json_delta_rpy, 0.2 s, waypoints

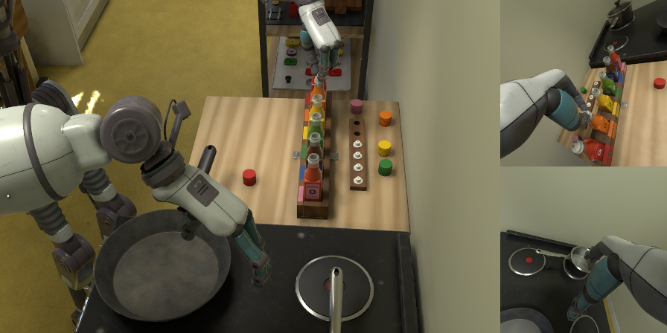R 806 -244 324, 0 0 -100, 100 0 0, 119, tips 21 -14 152, 30 130 154, 6 130 155. L 624 398 190, 2 -1 -100, -93 38 -2, 0, tips 21 -43 153, 25 -68 155, 9 -56 79. Base. Camera 1191 -673 1084, -42 56 -71, 83 55 -5

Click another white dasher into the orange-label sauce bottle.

{"right": {"position": {"x": -0.8, "y": -1.3, "z": 0.5}, "index": {"index_x": 0.0, "index_y": -0.1, "index_z": 0.0}, "middle": {"middle_x": 0.0, "middle_y": -0.1, "middle_z": 0.0}}, "left": {"position": {"x": -1.0, "y": -0.7, "z": 2.9}, "thumb": {"thumb_x": 2.0, "thumb_y": -13.0, "thumb_z": -3.0}, "index": {"index_x": 1.9, "index_y": 12.6, "index_z": -4.5}, "middle": {"middle_x": 0.0, "middle_y": 0.0, "middle_z": 0.7}}, "base": {"forward": 0.2, "left": -0.1, "turn_left": 0.0}}
